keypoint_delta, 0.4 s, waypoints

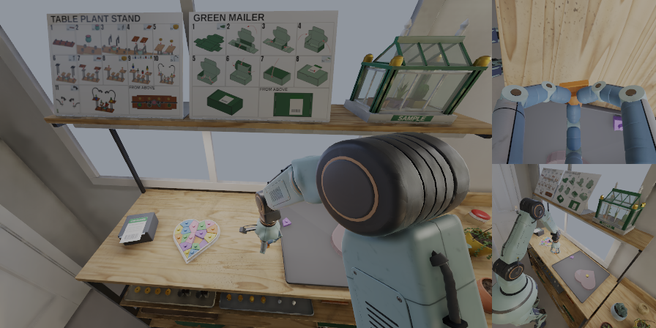R 79 640 352, 2 100 0, 33 0 94, 9, tips 0 -13 132, 11 6 132, -11 5 132. Base. Camera 722, 0 58 81, 100 0 0

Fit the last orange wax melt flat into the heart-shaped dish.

R338501530495500511497500491t500505497i492496495m508496495 B500500500
